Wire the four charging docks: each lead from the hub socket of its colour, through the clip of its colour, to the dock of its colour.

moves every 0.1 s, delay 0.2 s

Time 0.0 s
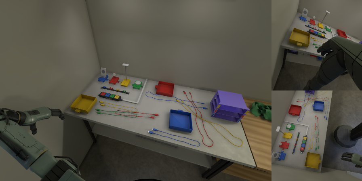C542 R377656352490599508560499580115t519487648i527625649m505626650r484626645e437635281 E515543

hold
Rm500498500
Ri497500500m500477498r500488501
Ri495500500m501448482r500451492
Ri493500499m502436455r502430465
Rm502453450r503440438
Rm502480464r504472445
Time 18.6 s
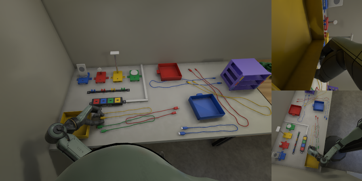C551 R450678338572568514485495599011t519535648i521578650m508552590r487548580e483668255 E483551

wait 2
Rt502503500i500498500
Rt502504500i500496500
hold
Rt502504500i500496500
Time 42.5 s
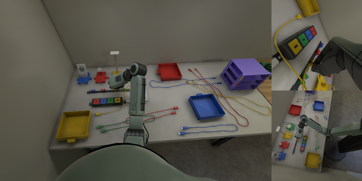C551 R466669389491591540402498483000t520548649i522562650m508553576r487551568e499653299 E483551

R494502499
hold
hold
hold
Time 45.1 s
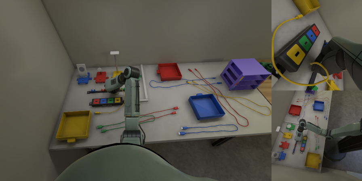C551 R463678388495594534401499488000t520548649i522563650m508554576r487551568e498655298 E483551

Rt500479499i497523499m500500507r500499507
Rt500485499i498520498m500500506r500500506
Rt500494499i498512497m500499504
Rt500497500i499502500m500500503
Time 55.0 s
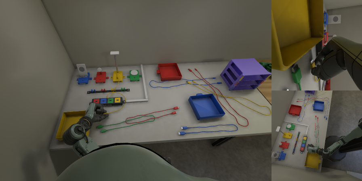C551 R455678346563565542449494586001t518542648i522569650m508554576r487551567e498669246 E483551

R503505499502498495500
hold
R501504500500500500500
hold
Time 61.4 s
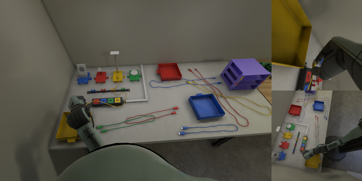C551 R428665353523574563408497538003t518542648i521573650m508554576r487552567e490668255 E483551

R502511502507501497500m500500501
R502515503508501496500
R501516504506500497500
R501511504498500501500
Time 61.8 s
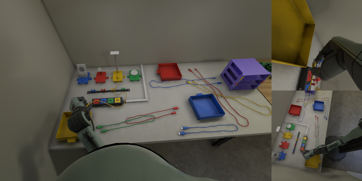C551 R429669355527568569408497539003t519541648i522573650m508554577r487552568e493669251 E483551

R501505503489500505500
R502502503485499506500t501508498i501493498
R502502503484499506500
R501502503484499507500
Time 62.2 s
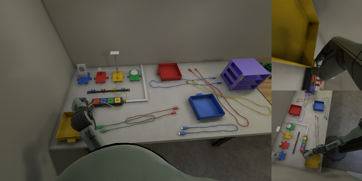C551 R429672356523576560408497539003t518542648i522573650m508554577r487552568e492669254 E483551

R501502503483500507500t502509498i501491498m500500499
R502502504483500506500t502511497i501489497
R502502505483500506500t502512497i501488497r500500499
R502502505483500507500t502514496i502486496
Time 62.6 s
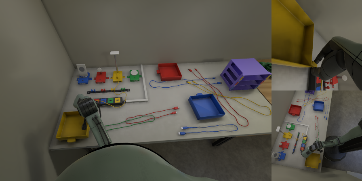C551 R429673356514591539408498539002t518542648i521573650m508554576r487552568e487667264 E483551

R502503505483500507500t502515495i502485495
R502504505483499507500
R502504505483499506500
R502504505483500506500
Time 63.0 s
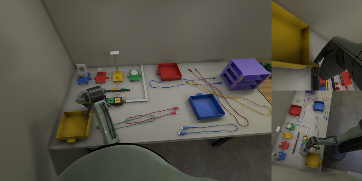C551 R430674357504599515408498539002t519542648i521572650m508554576r487552567e486664275 E483551

R501503505483500507500
R502503505483500507500t501513496i502487496
R502504506483500506500t501515496i502486496
R502504506484500506500
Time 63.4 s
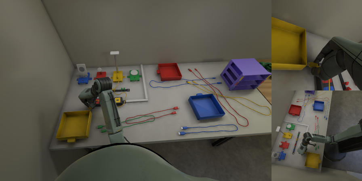C551 R430675357494599489408499538002t519542648i521572650m508554576r487552567e486660285 E483551

R502504505484500507500
R501503504484500507500t501513496i502488496
R502502504484500506500t502511497i502489497
R501501504485500506500t502513496i502488496
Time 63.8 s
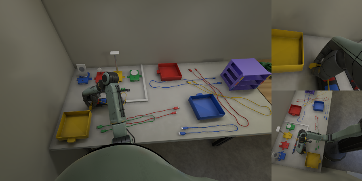C551 R430676358485592465408499538002t518542648i521572650m508554576r487552567e487656293 E483551

R501500502487501505500t502512496i502489496
R499496498t502513496i502488496
R498490496503500499500t501512497i501489497
R498485495510500496500t501507498i500494498
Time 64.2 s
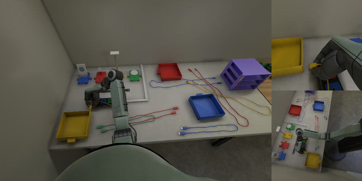C551 R430675358478583449408500539002t518542648i522572650m508554576r487552567e488653298 E483551

R500482498514499494500i501493498
R507482510515496494500t502509497i502491497
R515484521515494495500t502511497i502489497
R522487528515492496500t502513496i502488496
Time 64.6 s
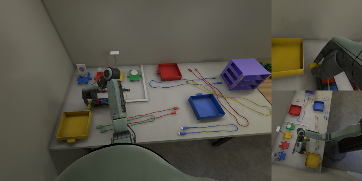C551 R432668360486593465407500536003t518542648i521573650m508554576r487552567e487654297 E483551

R526490528514491497500t502514496i502487496
R529492523514491498500t502515495i502485495
R532493518515491498500
R535495511516491499500
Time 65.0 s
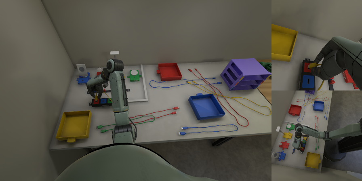C551 R443664372493599486403497524002t518542648i522572650m508554576r487552567e490650303 E483551

R537497505515491499500
R539500498515492499500
R540501494515492500500
R534503493512493500500
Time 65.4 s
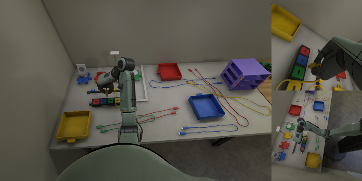C551 R460662376494599510401494509002t518542648i522572650m508554576r487552567e497653300 E483551

R526503494508495500500
R513503496
R503501499501499500500
hold
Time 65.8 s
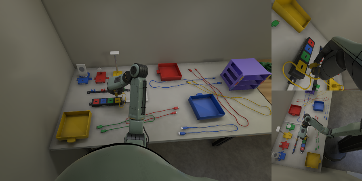C551 R471663374492597523400492500002t518542648i522572650m508554576r487552567e502656295 E483551

R500500500499500499500
hold
hold
hold
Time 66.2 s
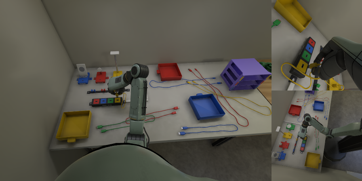C551 R471663374493597522400493500002t518542648i522572650m508554576r487552567e502656295 E483551

hold
R501500498504501502500
R501501495508502504500
R502502491512502505500
R502502489515503507500
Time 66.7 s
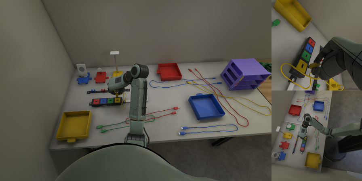C551 R471663373491596526400491501002t518542648i522572650m508554576r487552567e502658290 E483551

R503503489516503507500
R502503490516503507500
R502504490516503507500
R502504490516503507500
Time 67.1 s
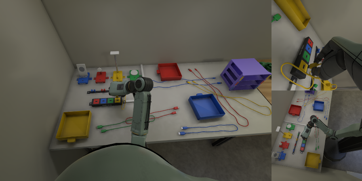C551 R472664370484586548402480502002t518542648i522572650m508554576r487552567e503665273 E483551

R502504492514503506500
R502505494510502504500
R501506497505501502500
R500506499
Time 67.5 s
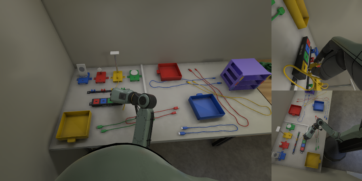C551 R473665367478572566405470501002t518542648i522572650m508554576r487552567e501669257 E483551

R500504500
R500503500
hold
hold
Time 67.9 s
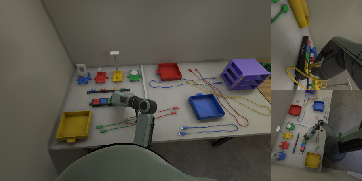C551 R473667367478570568405469500002t518542648i522572650m508554576r487552567e501669255 E483551

hold
hold
R500501500
hold
R501501499
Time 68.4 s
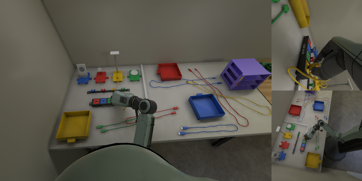C551 R473667367478570568405469500002t518542648i522572650m508554576r487552567e501669255 E483551

R502501498
hold
R501501499
R501501499
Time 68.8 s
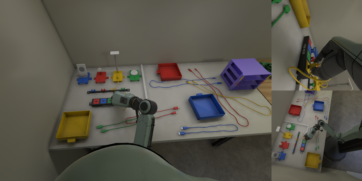C551 R473667366478570568405469500002t518542648i522572650m508554576r487552567e501669254 E483551

hold
hold
R500500502496501498500
R498500504491500497500
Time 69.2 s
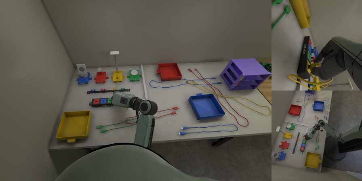C551 R474668366478570568405469500002t518542648i521573650m508554576r487552567e501669254 E483551

R498499506489495496500
R499499507489491495500
R499499506489494495500
R498499505490498496500
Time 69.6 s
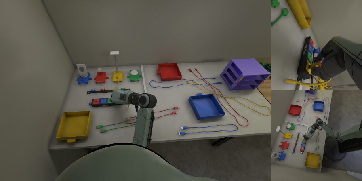C551 R473668367478580556403475498002t518542648i521573650m508554576r487552567e502667266 E483551

R498500503494500498500
R499501501498502499500
hold
hold
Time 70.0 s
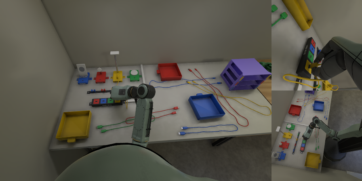C551 R473668369482586547402479500002t518542648i521572650m508554576r487552567e503665272 E483551

hold
hold
hold
hold
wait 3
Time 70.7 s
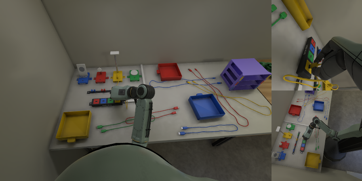C551 R472668368482586548402479500002t518542648i521572650m508554576r487552567e503665272 E483551

hold
hold
hold
hold
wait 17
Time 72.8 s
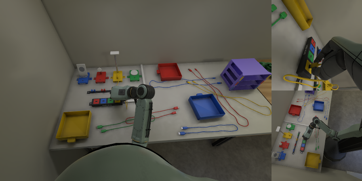C551 R472668368482586548402479500002t518542648i521572650m508554576r487552567e503665272 E483551

hold
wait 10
R500501501500501500500t504520493i503479492
R499503501500502500500t504521493i504478492
R499502500500504500500
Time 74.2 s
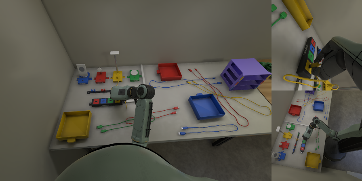C551 R472668369482586548402479501002t518542648i521572650m508554576r487552567e503666272 E483551

R499501499500506500500t504522492i504478492
R499501498500506500500
R499501498500506500500
R500501499500504500500
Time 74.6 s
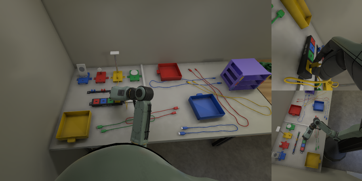C551 R472669368486586549403479509001t517543648i523572650m508554576r487552567e502666269 E483551

R502501500
R502501501500497500500
R502501502500494500500
R501501502500494500500
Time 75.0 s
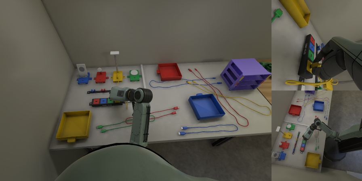C551 R473669368487586549403479510001t517543648i523572650m508554576r487552567e502667268 E483551

R500501502500494500500
R499501500500498500500
R499502499500503500500
R499502498500505500500
